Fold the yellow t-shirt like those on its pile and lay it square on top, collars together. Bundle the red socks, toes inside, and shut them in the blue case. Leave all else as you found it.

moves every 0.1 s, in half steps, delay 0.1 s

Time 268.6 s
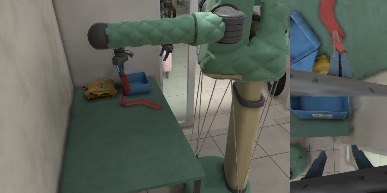C530 R521678703463592510465476591060e661667699 L448670620500600500453500412003e450570501

L506504501502468500500
L508504503500468500500
L508504503500470500500e499506516
L508504503500470500500
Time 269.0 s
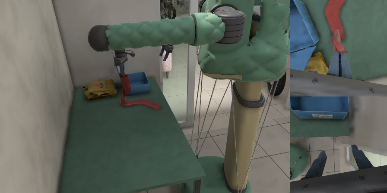C530 R521678703463592511465476591060e661667699 L449671621500600500473500404003e450572502

L508504503500470500500
L508504503500472500500
L508504501500474500500
L508504501500474500500
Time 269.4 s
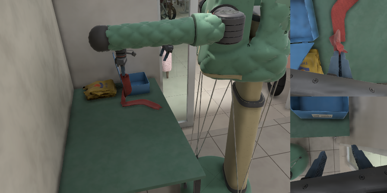C530 R521678703463592510465476591060e661667699 L451673622500600500495500400003e450573503

L508506501500472500500
L508506503500470502500
L508506503500466502500e500506512
L508506503500466500500
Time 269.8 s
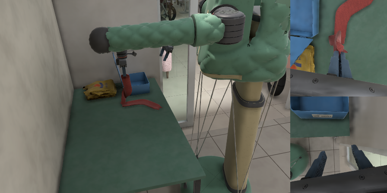C530 R521678703463592511465476591060e661667699 L452675623499600500517500401003e450575505

L508506503502466500500
L510506502502466500500
L510506502500464500500
L508506501500464500500e501514516
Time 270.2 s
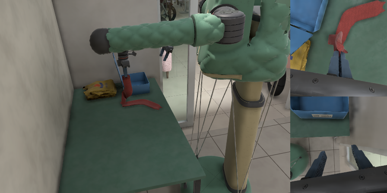C530 R521678703463592511465476591060e661667699 L454677624500600500546500411003e450577506

Re489502504 L508506503500466500500e500510514
L510506504500466500500e500510510
L510506502500468500500
L508502503500468500500
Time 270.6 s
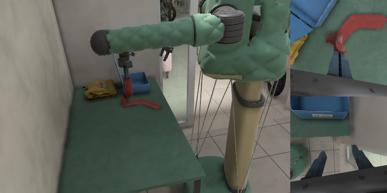C530 R521678703463592510465476591060e661667699 L455679625500600500567500426003e450579507

L508504501500470500500
L506504501502474500500
L506504501502476500500
L506502501500478500500
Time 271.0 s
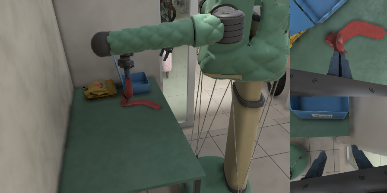C530 R521678703463592511465476591060e661667699 L456680626500600500581500441003e450581507

L506502501500482500500
L506500499500486500500
L504500499500490500500
L502498498500494500500
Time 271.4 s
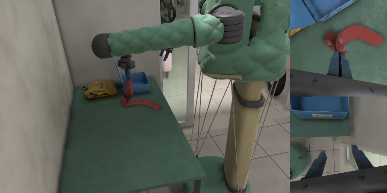C530 R521678703463592510465476591060e661667699 L457681627500600500587500450003e450583508

hold
hold
hold
hold
L505496497e500498512
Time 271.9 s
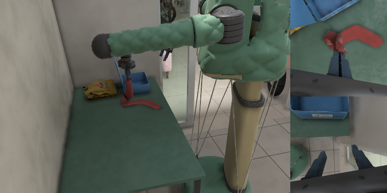C530 R521678703463592511465476591060e661667699 L457681627500600500587500451003e450583508

L507496495
L509496494
L514496490
L518496489
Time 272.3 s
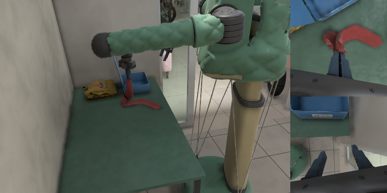C530 R521678703463592510465476591060e661667699 L458681626500600500587500452003e450582507

L520496489
L520496487500502500500
L523496486
L523494486
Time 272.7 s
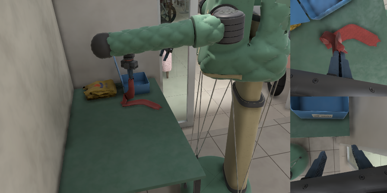C530 R521678703463592511465476591060e661667699 L463680623500600500587500450003e450581505

L523494486500500500500
L525496486500502500500
L525496486
L522496488
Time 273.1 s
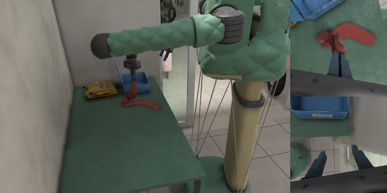C530 R521678703463592511465476591060e661667699 L468680621500600500586500450003e450581503

L520496489500502500500e500496502
L520498491
L522498492502502502500
L524502490503502505500
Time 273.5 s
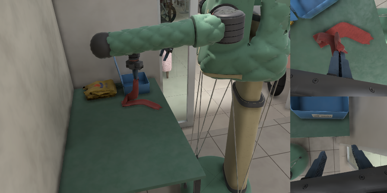C530 R521678703463592510465476591060e661667699 L472680619499600500586501448003e450580503

L522502490505502507500
L524504490505502507500
L524504490505502507500
L524506490505502509500
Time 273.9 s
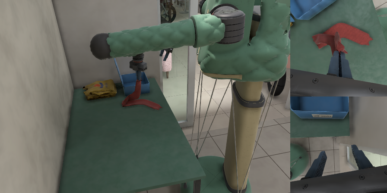C530 R521678703463592511465476591060e661667699 L477682617493600505584508447003e450581501

L522506492506502509500
L521504494506502509500
L519504493506502509500
L517504493505502509500e499502504
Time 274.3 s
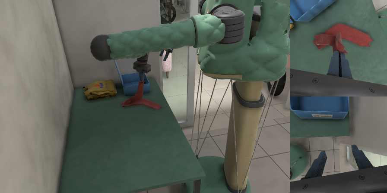C530 R521678703463592510465476591060e661667699 L481683616487599509583515446003e451583500

L513504494505500507500e499500504
L511500496503500505500e501504506
L507500495
hold
